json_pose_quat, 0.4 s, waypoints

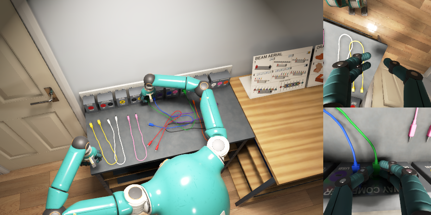R 617 -137 73, 15 2 -99, 24 97 5, 10, tips 0 -16 145, 12 12 146, -12 11 146. L 381 328 147, 1 -1 -100, 0 100 -1, 27, tips 0 23 146, 12 -21 147, -12 -21 147. Base. Camera -160 270 1384, 44 -29 -85, -53 -85 2
{"right": {"position": [0.617, -0.137, 0.073], "rotation": [0.072, 0.122, 0.990, 0.017], "gripper": 0.010, "thumb": [0.000, -0.016, 0.145], "index": [0.012, 0.012, 0.146], "middle": [-0.012, 0.011, 0.146]}, "left": {"position": [0.381, 0.328, 0.147], "rotation": [0.003, 0.001, 1.000, -0.005], "gripper": 0.027, "thumb": [0.000, 0.023, 0.146], "index": [0.012, -0.021, 0.147], "middle": [-0.012, -0.021, 0.147]}, "base": [0.000, 0.000, 0.000]}

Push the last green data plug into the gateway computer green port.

{"right": {"position": [0.614, -0.138, 0.071], "rotation": [0.046, 0.114, 0.992, 0.017], "gripper": 0.017, "thumb": [0.000, -0.020, 0.145], "index": [0.012, 0.016, 0.146], "middle": [-0.012, 0.015, 0.146]}, "left": {"position": [0.381, 0.327, 0.147]}}
